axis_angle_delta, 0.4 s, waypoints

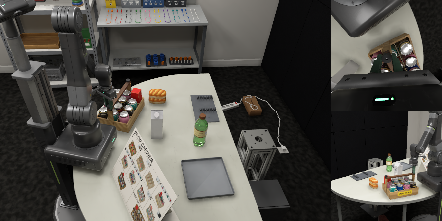R 93 220 189, 0 0 -100, -89 45 0, 26. Base. Camera 649 -879 1184, -15 74 -65, 98 22 2

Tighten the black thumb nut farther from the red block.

position: 0.0 0.1 0.1; rotation: 0.00 0.00 -1.00 50.8; gripper: 1.7
base: 0.0 0.0 0.0
